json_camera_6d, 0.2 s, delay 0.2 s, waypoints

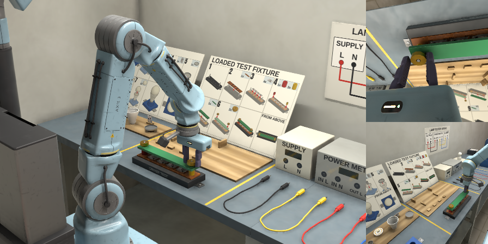R 14 114 1507, 1 93 37, -78 -23 59, 35. Camera 736, -1 -93 -37
{"arm": {"position": [0.014, 0.114, 1.507], "rotation": [-0.628, 0.295, -0.720, -0.778, -0.229, 0.585], "gripper": 0.035}}

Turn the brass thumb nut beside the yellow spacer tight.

{"arm": {"position": [0.010, 0.119, 1.496], "rotation": [0.108, 0.366, -0.924, -0.994, 0.051, -0.096], "gripper": 0.034}}
